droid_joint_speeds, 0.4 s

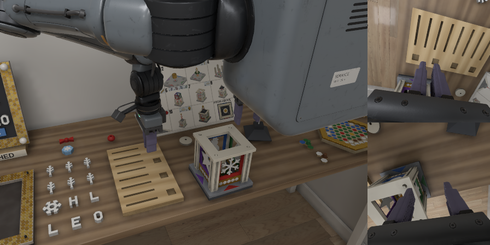R joints 91 27 -120 121 -64 -14 7, 332 -121 194, 0 0 -100, -12 -99 0, 58. L joints 89 45 -122 125 -63 -18 75, 325 214 184, 0 0 -100, 100 -1 0, 14. Torso joints 675. Base. Camera -377 420 749, 76 -34 -55, -40 -92 2

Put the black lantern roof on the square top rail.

[-0.03, 0.41, -0.15, -0.43, 0.23, 0.13, -0.46, 0.38, 0.00, 0.00, 0.00, 0.00, 0.00, 0.00, 0.00, 0.85, -0.001, 0.000, 0.000, 0.000]
